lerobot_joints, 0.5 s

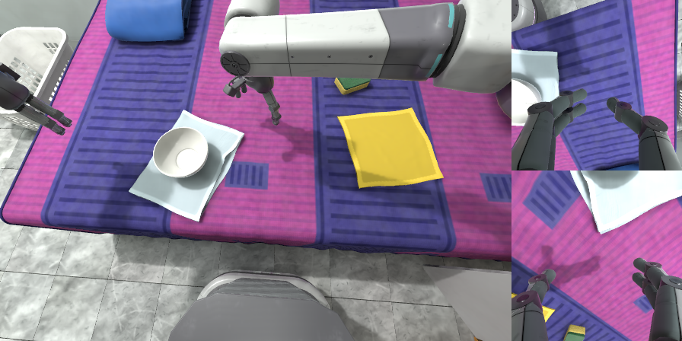R joints 120 11 -103 89 89 -77 30, 691 45 126, 4 1 -100, 66 75 3, 113, tips 0 -69 145, 12 60 147, -12 60 147. L joints 131 88 -104 99 -90 89 82, 571 500 193, 0 0 -100, 32 95 0, 28, tips 0 23 145, 12 -22 146, -12 -22 146. Torso joints 26. Camera 331 9 599, 34 5 -94, 6 -100 -3
{"right_j1.pos": 119.7, "right_j2.pos": 11.2, "right_j3.pos": -102.6, "right_j4.pos": 89.1, "right_j5.pos": 89.0, "right_j6.pos": -76.7, "right_j7.pos": 29.5, "right_grip.pos": 89, "right_thumb_x.pos": 0.0, "right_thumb_y.pos": -69.4, "right_thumb_z.pos": 145.5, "right_index_x.pos": 11.5, "right_index_y.pos": 60.4, "right_index_z.pos": 146.7, "right_middle_x.pos": -11.5, "right_middle_y.pos": 60.3, "right_middle_z.pos": 146.5, "left_j1.pos": 131.2, "left_j2.pos": 88.5, "left_j3.pos": -104.0, "left_j4.pos": 98.9, "left_j5.pos": -90.2, "left_j6.pos": 88.6, "left_j7.pos": 82.0, "left_grip.pos": 22, "left_thumb_x.pos": 0.0, "left_thumb_y.pos": 23.1, "left_thumb_z.pos": 145.4, "left_index_x.pos": 11.5, "left_index_y.pos": -22.1, "left_index_z.pos": 146.5, "left_middle_x.pos": -11.5, "left_middle_y.pos": -22.5, "left_middle_z.pos": 146.3, "t1.pos": 26.3}

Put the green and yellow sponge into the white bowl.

{"right_j1.pos": 119.8, "right_j2.pos": 21.6, "right_j3.pos": -103.5, "right_j4.pos": 84.9, "right_j5.pos": 88.9, "right_j6.pos": -75.3, "right_j7.pos": 24.7, "right_grip.pos": 66, "right_thumb_x.pos": 0.0, "right_thumb_y.pos": -51.3, "right_thumb_z.pos": 145.7, "right_index_x.pos": 11.5, "right_index_y.pos": 47.7, "right_index_z.pos": 146.7, "right_middle_x.pos": -11.5, "right_middle_y.pos": 47.7, "right_middle_z.pos": 146.6, "left_j1.pos": 131.3, "left_j2.pos": 88.6, "left_j3.pos": -104.0, "left_j4.pos": 98.9, "left_j5.pos": -90.2, "left_j6.pos": 88.7, "left_j7.pos": 81.9, "left_grip.pos": 22, "left_thumb_x.pos": 0.0, "left_thumb_y.pos": 23.9, "left_thumb_z.pos": 145.2, "left_index_x.pos": 11.5, "left_index_y.pos": -22.1, "left_index_z.pos": 146.4, "left_middle_x.pos": -11.5, "left_middle_y.pos": -23.2, "left_middle_z.pos": 146.2, "t1.pos": 25.7}
